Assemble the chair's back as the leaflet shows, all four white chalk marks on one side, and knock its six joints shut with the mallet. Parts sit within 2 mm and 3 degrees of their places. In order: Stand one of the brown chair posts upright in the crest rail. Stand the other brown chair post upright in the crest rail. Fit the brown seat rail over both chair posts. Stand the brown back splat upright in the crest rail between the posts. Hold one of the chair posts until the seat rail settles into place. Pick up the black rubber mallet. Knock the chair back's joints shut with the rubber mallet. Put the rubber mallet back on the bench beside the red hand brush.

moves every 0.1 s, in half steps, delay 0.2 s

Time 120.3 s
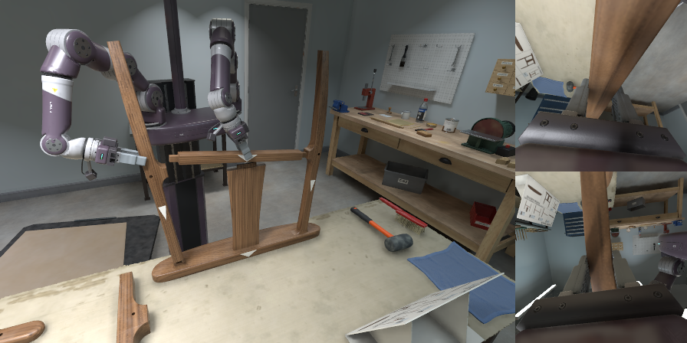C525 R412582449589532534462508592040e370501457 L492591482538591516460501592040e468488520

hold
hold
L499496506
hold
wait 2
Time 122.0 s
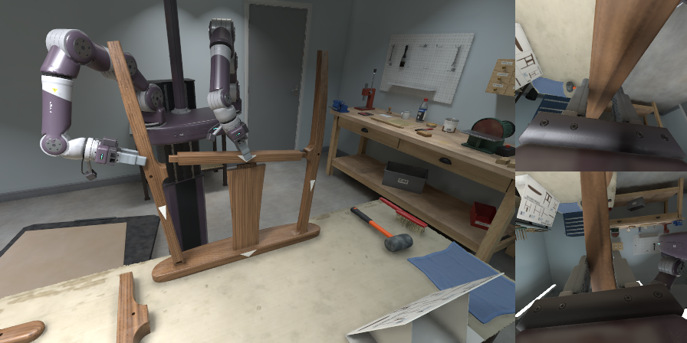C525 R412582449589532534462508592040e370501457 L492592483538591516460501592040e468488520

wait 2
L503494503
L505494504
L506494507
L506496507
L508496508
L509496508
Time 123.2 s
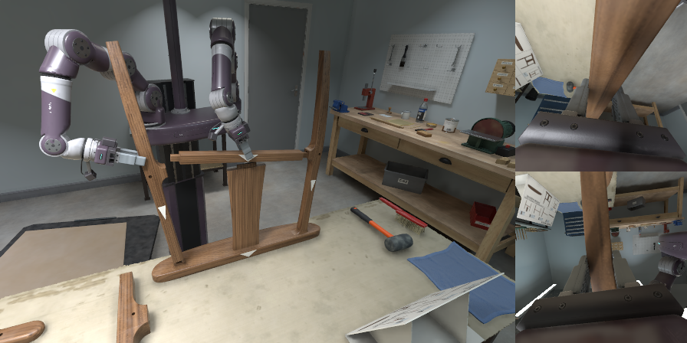C525 R411582449589532534462508592040e370501457 L493591483537591516460501592040e469488520

hold
hold
L501498507
hold
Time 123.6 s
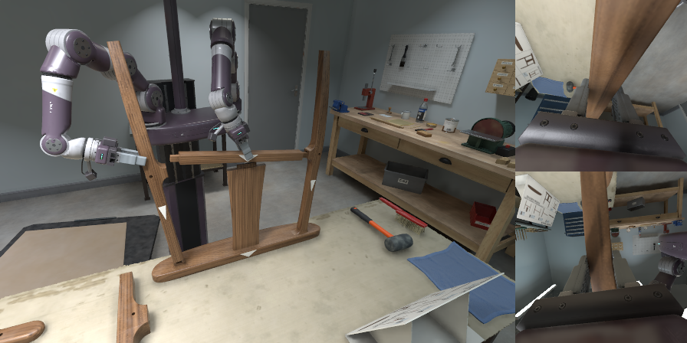C525 R412582449589532534462508592040e370501457 L493591483537591516460501592040e469488521

hold
hold
L502498505
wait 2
L502498505
L502500505
hold
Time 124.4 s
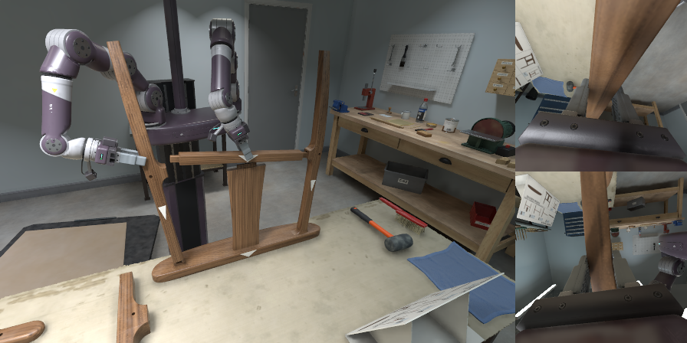C525 R411582449589532534462508592040e370501457 L493592483538591516460501592040e469488520

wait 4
L500498504
hold
L498498504
hold
L498496504
L498496504
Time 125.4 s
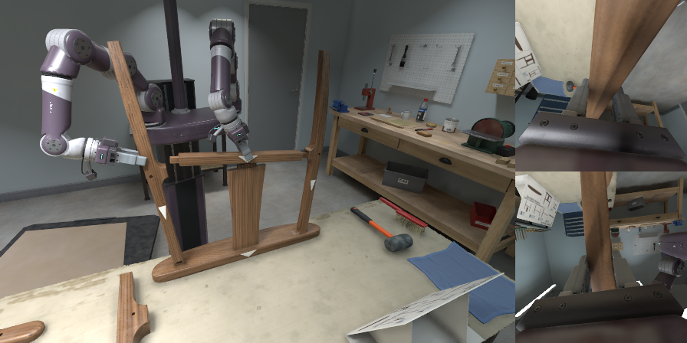C525 R412582449588532534462508592040e370501457 L492592483538591516460501592040e469488520

hold
L497496503
hold
hold
hold
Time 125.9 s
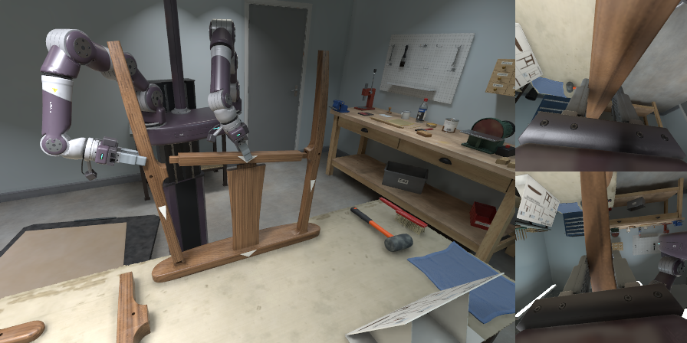C525 R412582449588532534462508592040e370501457 L492592483538591516460501592040e468488520

hold
L498494504
L497492503
L495492502
L495492502499500502500
L495492502
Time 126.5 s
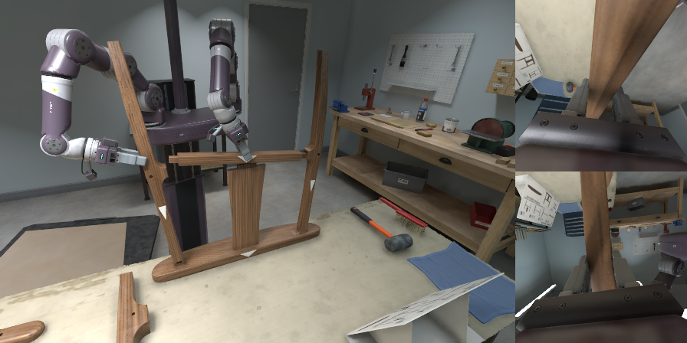C525 R412582449589532534462508592040e370501457 L491592482538591516460501592040e468488520

L495490502499500502500
L495490502
L497492503
L497494503500500500500
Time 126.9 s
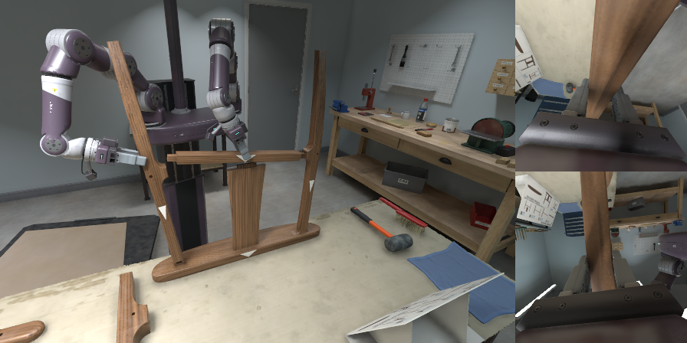C525 R412582449589532534462508592040e370501457 L490591482536592516460500592040e468487521

L497494503
hold
L500494504
hold
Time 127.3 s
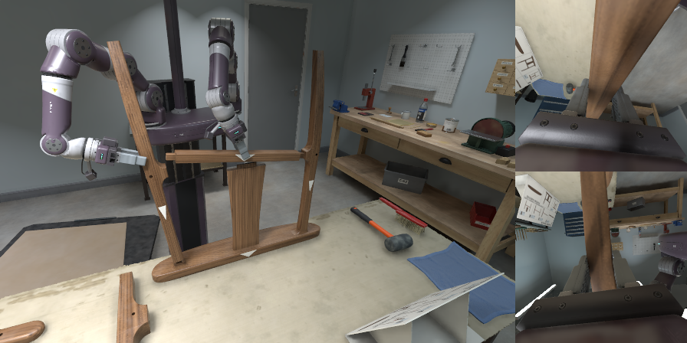C525 R412582449589532534462508592040e370501457 L490590481536592516460500592040e468487521

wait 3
L500494504
hold
L500494504
hold
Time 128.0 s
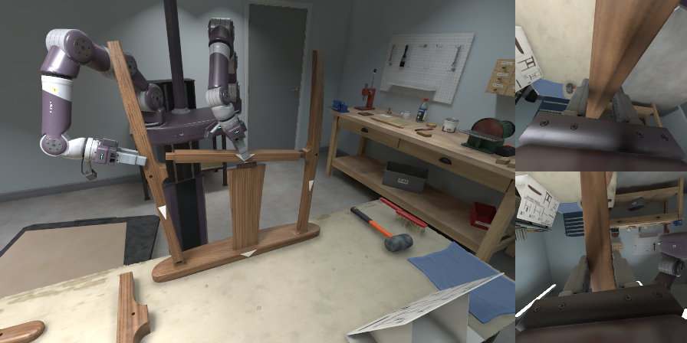C525 R412582449589532534462508592040e370501457 L490590481536592516460500592040e468487521

L502496505
L506498507
L507500509501500498500
L509502510
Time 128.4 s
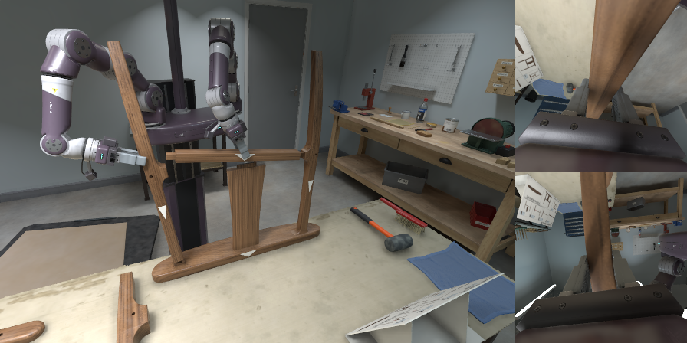C525 R412582449589532534462508592040e370501457 L490590482536592516460500592040e468487521

L509504510502500496500
L508504508
L508502508
L508500508
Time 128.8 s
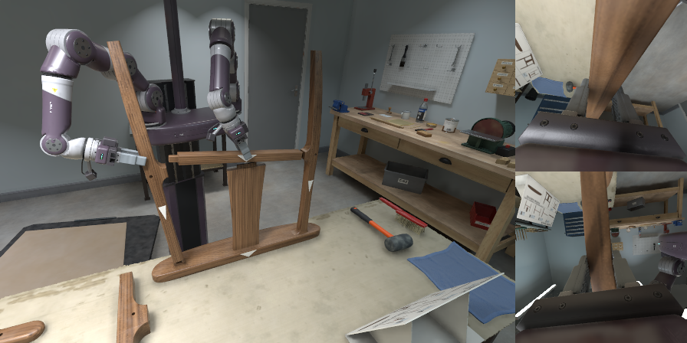C525 R412582449589532534462508592040e370501457 L492592483538591517460500592040e468488520

hold
hold
hold
hold
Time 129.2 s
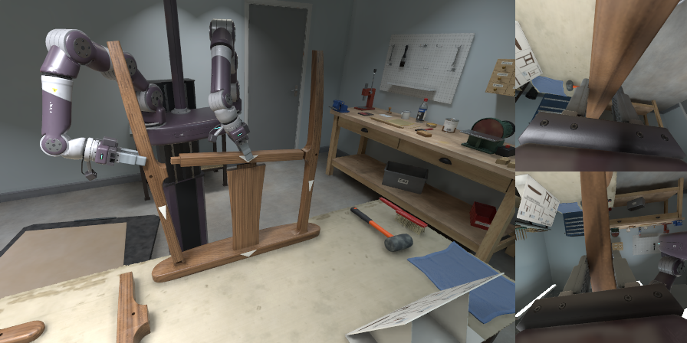C525 R412582449589532534462508592040e370501457 L493592483539591517460500592040e469488520

hold
hold
L498498504
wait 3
L501496507
L505496509499502502500
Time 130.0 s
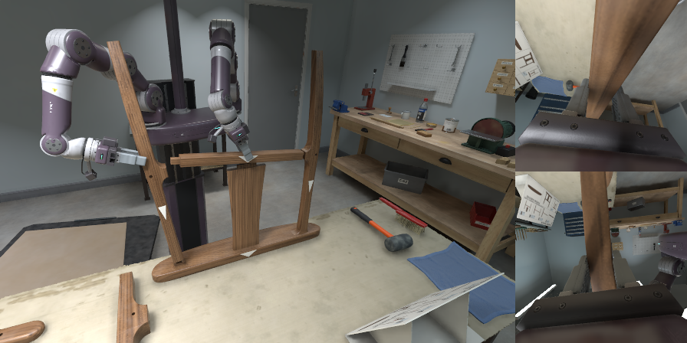C525 R412582449589532534462508592040e370501457 L493592483539591517460500592040e469488520

L507498509
L505500509
L506500507
L506500507
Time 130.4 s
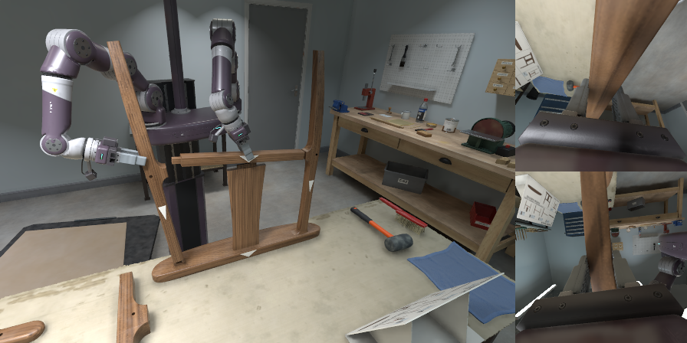C525 R412582449589532534462508592040e370501457 L494593484539591517461500592040e469488520

L504500506500500500500
L502502505
L500502504501500498500
L498502504
